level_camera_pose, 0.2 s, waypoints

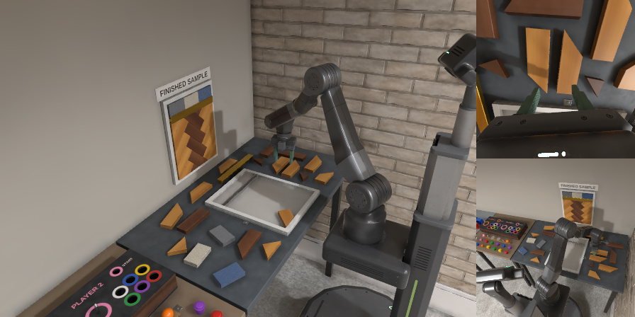R 177 873 1519, 0 100 -1, 92 0 -39, 64. Base. Camera 946, -2 49 87, 100 5 0
R544718630500600499592500461064 B500500500

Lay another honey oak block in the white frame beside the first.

R545721644500600500588500452064
